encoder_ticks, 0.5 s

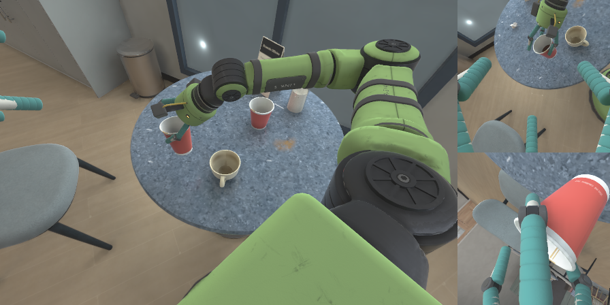R joints 82 72 -89 127 -116 44 -54, 506 -188 903, 58 41 -70, -64 -30 -70, 78. L joints 80 30 -36 111 -85 88 4, 443 6 1147, 21 -75 -62, -96 -27 0, 102. Torso joints 644. Camera 106 -48 1305, 45 -39 -80, -66 -76 0
2979,2868,1037,3488,730,2554,1432,78,2955,2391,1642,3309,1086,3046,2096,102,644

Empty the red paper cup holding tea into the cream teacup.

3022,3085,1089,3552,1210,2672,1017,77,2955,2391,1641,3310,1086,3046,2097,102,644
